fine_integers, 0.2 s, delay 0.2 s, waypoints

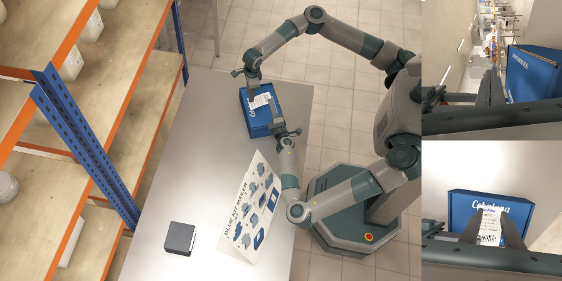R 704 -108 180, 0 0 -100, 40 -92 0, 40. L 603 -119 145, 40 -92 0, -15 -6 -99, 0. Base. Camera 564 1006 1626, 16 -49 -86, -97 -23 -5
70379,-10766,18032,-30755,-6355,-3,3950,60275,-11893,14546,-5934,20219,-20842,0,0,0,0

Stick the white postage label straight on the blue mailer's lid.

68063,-11832,11032,-30770,-6326,20,3950,59349,-12319,11346,-5836,20288,-20866,0,39,35,1
